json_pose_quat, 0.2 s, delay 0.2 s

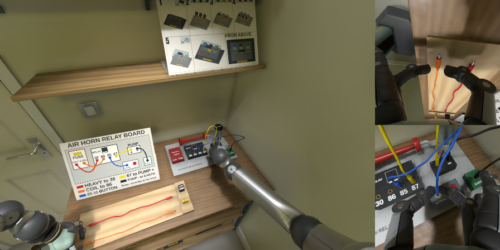R 697 -286 95, 72 -21 -66, -25 -97 4, 4, tips 0 -13 144, 23 78 145, 0 9 146, -23 78 145. L 374 368 37, -1 -22 -98, 99 16 -5, 21, tips 0 20 129, 23 -95 135, 0 -19 131, -23 -103 129. Base. Camera 138 -14 792, 75 -14 -64, -18 -98 0
{"right": {"position": [0.697, -0.286, 0.095], "rotation": [0.069, 0.905, -0.105, 0.406], "gripper": 0.004, "thumb": [0.000, -0.013, 0.144], "index": [0.023, 0.078, 0.145], "middle": [0.000, 0.009, 0.146], "ring": [-0.023, 0.078, 0.145]}, "left": {"position": [0.374, 0.368, 0.037], "rotation": [0.065, 0.644, 0.757, -0.088], "gripper": 0.021, "thumb": [0.000, 0.020, 0.129], "index": [0.023, -0.095, 0.135], "middle": [0.000, -0.019, 0.131], "ring": [-0.023, -0.103, 0.129]}, "base": [0.000, 0.000, 0.000]}

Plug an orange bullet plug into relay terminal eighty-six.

{"right": {"position": [0.697, -0.286, 0.076], "rotation": [0.075, 0.905, -0.103, 0.407], "gripper": 0.000, "thumb": [0.000, 0.005, 0.135], "middle": [0.000, -0.019, 0.129], "ring": [-0.023, 0.079, 0.145]}, "left": {"position": [0.374, 0.365, 0.009], "rotation": [0.066, 0.644, 0.757, -0.088], "index": [0.023, -0.100, 0.132], "ring": [-0.023, -0.102, 0.129]}}
